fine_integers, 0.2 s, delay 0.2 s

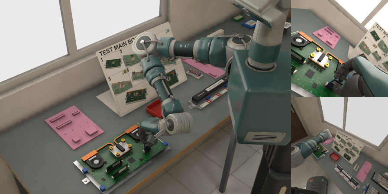R 362 -107 872, 12 -10 -99, 70 -70 16, 12, tips 15 33 124, 24 61 125, 6 61 126, -10 41 64, -22 39 58. Base. Camera 325 781 1802, 4 -78 -63, -100 -5 0
36181,-10743,87239,27728,11438,1089,1229,1470,3330,12433,2371,6059,12540,644,6057,12552,-1016,4060,6448,-2168,3914,5830,0,0,0

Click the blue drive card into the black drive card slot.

36033,-9253,92675,27657,11422,1063,1251,1472,3314,12437,2369,6067,12540,580,5997,12545,-1016,4060,6648,-2133,3905,5873,-10,-5,1
